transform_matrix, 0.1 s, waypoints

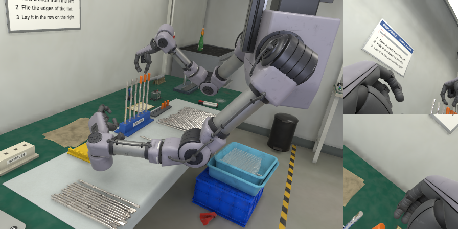R 517 -455 301, -1 -5 -100, 93 -37 1, 21, tips 14 29 124, 22 65 125, 5 66 125, -12 41 58, -27 38 53. L 550 -75 199, -20 -98 -9, -74 21 -64, 9, tips 15 -29 108, 22 -63 109, 5 -43 74, -11 -40 66, -27 -38 59. Base. Camera 258 923 646, 6 -93 -38, -99 -11 11
right matrix: 0.366 0.931 -0.006 0.517 0.929 -0.366 -0.053 -0.455 -0.051 0.014 -0.999 0.301; gripper: 0.021; thumb: 0.014 0.029 0.124; index: 0.022 0.065 0.125; middle: 0.005 0.066 0.125; ring: -0.012 0.041 0.058; little: -0.027 0.038 0.053
left matrix: -0.645 -0.737 -0.200 0.550 0.061 0.212 -0.975 -0.075 0.762 -0.641 -0.092 0.199; gripper: 0.009; thumb: 0.015 -0.029 0.108; index: 0.022 -0.063 0.109; middle: 0.005 -0.043 0.074; ring: -0.011 -0.040 0.066; little: -0.027 -0.038 0.059
base: 0.000 0.000 0.000

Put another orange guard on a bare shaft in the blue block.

right matrix: 0.439 0.891 -0.115 0.504 0.893 -0.447 -0.054 -0.526 -0.100 -0.079 -0.992 0.299; gripper: 0.027; thumb: 0.015 0.026 0.124; index: 0.023 0.067 0.125; middle: 0.005 0.068 0.125; ring: -0.011 0.041 0.066; little: -0.027 0.038 0.059
left matrix: -0.643 -0.738 -0.204 0.550 0.064 0.214 -0.975 -0.076 0.763 -0.640 -0.090 0.199; thumb: 0.016 -0.029 0.108; index: 0.023 -0.063 0.109; middle: 0.005 -0.043 0.073; ring: -0.012 -0.041 0.065
base: 0.000 0.000 0.001
